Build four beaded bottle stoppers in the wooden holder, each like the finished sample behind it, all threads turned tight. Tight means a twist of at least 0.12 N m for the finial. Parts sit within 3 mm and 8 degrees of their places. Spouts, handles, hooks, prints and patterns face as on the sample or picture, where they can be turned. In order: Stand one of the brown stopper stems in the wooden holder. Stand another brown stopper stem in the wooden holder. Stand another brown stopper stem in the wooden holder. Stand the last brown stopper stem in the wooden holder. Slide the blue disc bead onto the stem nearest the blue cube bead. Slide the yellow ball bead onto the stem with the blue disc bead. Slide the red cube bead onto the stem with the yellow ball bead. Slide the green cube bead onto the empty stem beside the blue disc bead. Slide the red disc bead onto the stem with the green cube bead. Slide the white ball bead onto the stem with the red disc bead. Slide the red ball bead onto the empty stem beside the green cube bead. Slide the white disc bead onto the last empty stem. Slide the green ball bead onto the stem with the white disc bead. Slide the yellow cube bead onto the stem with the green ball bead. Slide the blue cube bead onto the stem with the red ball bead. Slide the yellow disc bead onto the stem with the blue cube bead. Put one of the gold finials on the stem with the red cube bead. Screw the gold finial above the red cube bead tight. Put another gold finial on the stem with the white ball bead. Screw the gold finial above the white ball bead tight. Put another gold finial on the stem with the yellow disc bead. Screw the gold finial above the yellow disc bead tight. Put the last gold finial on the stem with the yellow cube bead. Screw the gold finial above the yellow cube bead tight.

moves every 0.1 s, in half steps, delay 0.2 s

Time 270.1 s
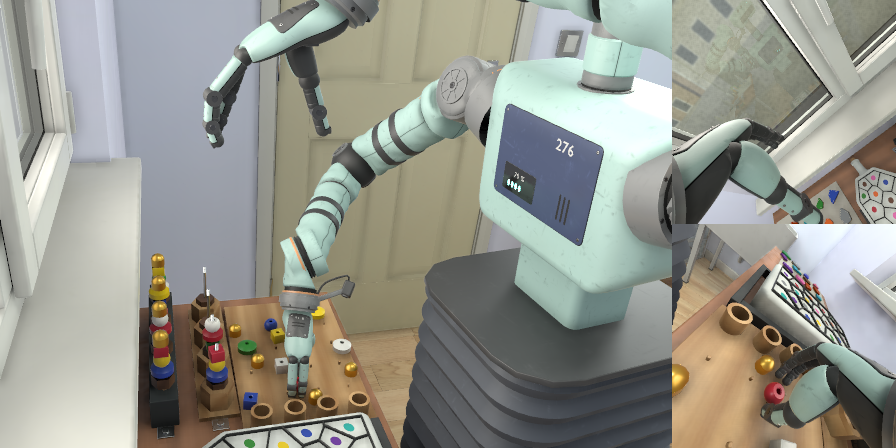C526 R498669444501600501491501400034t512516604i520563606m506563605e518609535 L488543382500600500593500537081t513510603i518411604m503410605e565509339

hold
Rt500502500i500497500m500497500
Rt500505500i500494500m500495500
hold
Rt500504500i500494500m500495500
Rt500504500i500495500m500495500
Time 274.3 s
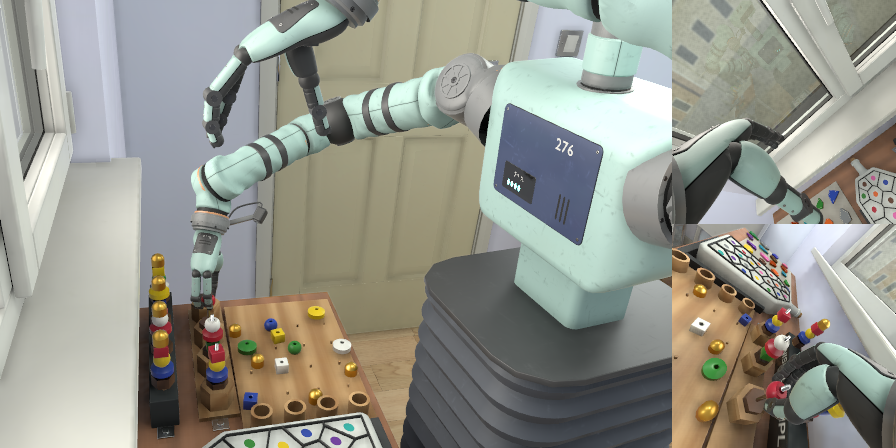C526 R456651471501600500483501401018t513523604i520553605m505553605e509590543 L488543382500600500593500537081t513510603i518411604m503410605e565509339

R502520499
R502508499
hold
hold
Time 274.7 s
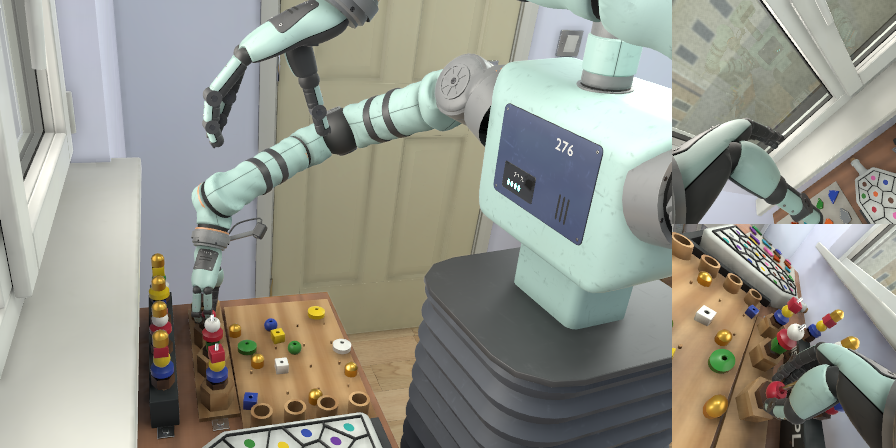C526 R456658471501600500483501401018t513523604i520553605m505553605e510594541 L488543382500600500593500537081t513510603i518411604m503410605e565509339

Rt500505499i500497499m500498499
Rt501500500i500500501m500499500
Rt500499500i500501500m500501500
Rt500499500i500502500m500502500
Rt500498500i500502499m500503500
Rt500497500i500503500m500503500
Rt500492500i500510500m500509500
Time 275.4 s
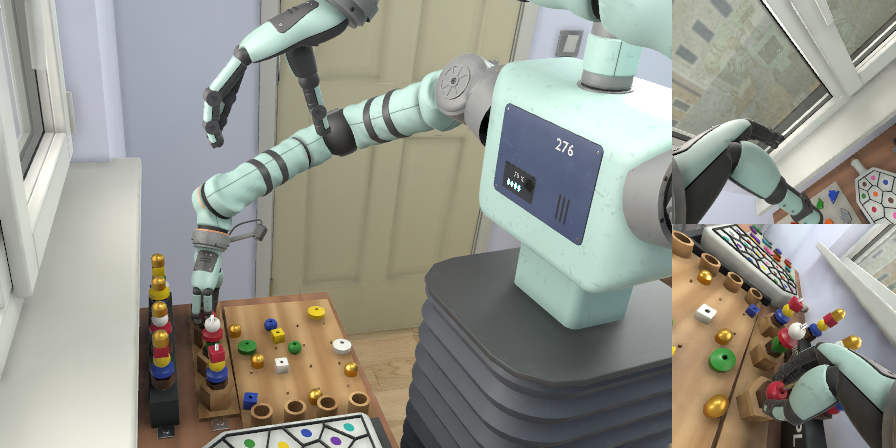C526 R456658471501600501483501401021t513521605i520555606m505555605e510594540 L488543382500600500593500537081t513510603i518411604m503410605e565509339

Rt500489500i500513500m500513500
Rt500492500
Rm500506500
hold
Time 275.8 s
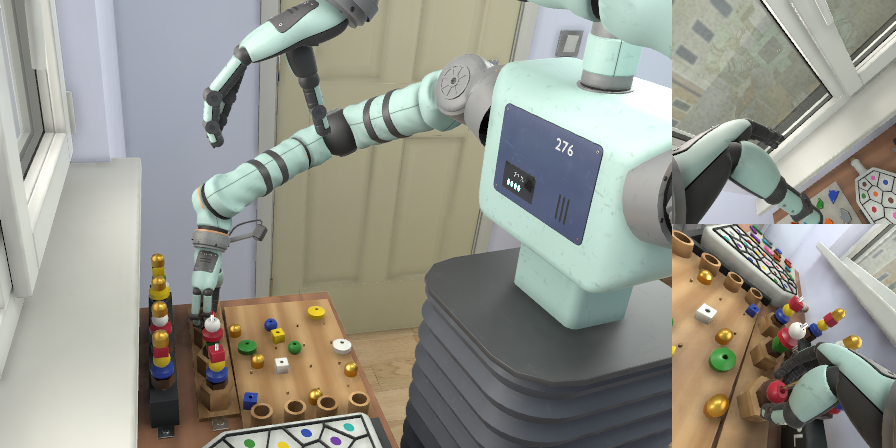C526 R457659471501600501483501401036t513514605i520563606m505563605e510594540 L488543382500600500593500537081t513510603i518411604m503410605e565509339

Rt500499500
hold
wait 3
R510490499
R522476498
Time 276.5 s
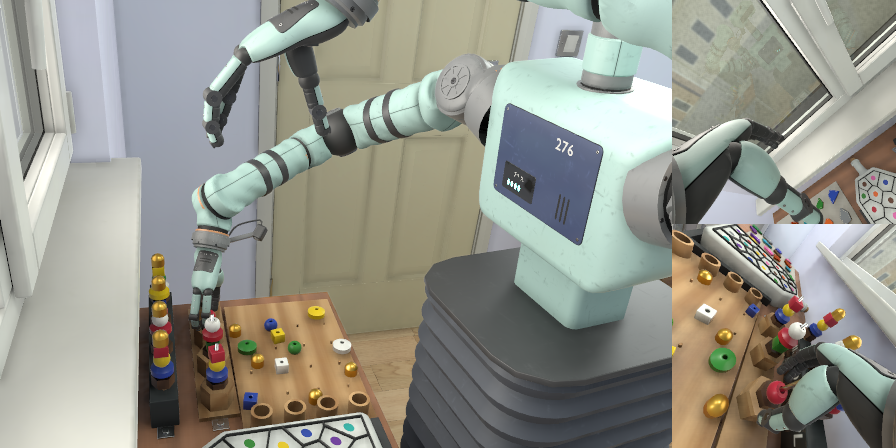C526 R456659471501600501483501401047t512510605i520569605m505569605e510594540 L488543382500600500593500537081t513510603i518411604m503410605e565509339

R545472498
R572478498
R589496500
R596522500
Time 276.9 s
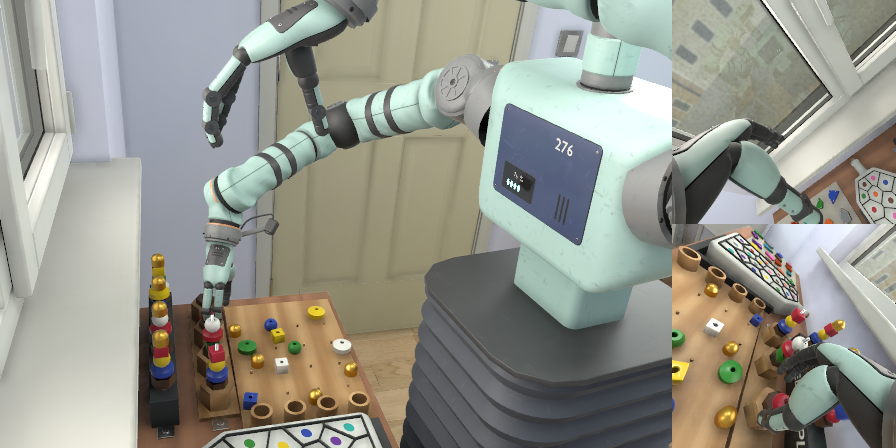C526 R463655471500600501483501402047t512510605i520569605m505569605e512592544 L488543382500600500593500537081t513510603i518411604m503410605e565509339

R597534497
R599530497e546522522
R601518496
R603506498
